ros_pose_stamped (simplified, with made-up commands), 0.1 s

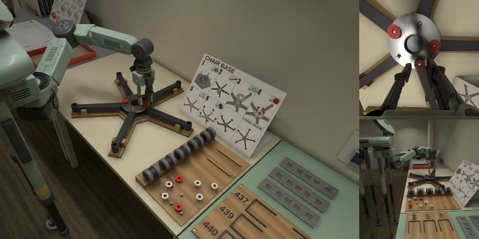R 630 -107 100, -1 0 -100, 100 1 -1, 36. Base. Camera 40 -884 828, 55 51 -66, 71 -70 6
pose: {position: {x: 0.6304, y: -0.1069, z: 0.0996}, orientation: {x: -0.703, y: -0.711, z: 0.002, w: 0.001}}
gripper: {position: 0.0360}
base: {forward: 0.0000, left: 0.0000, turn_left: 0.000}

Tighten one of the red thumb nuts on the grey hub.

pose: {position: {x: 0.6304, y: -0.1069, z: 0.0866}, orientation: {x: -0.695, y: -0.719, z: 0.002, w: 0.002}}
